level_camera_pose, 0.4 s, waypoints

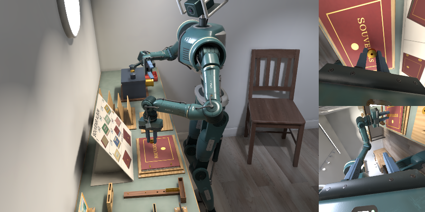R -74 628 1678, 28 16 -95, -3 99 16, 60. L -77 843 1280, 0 100 1, -95 -1 31, 24. Base. Camera 909, -2 45 89, 100 5 0
R482657669528516405497599516060 L481711570500600501405499531024 B500500500

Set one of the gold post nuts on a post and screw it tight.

L480712543499600500400499494000
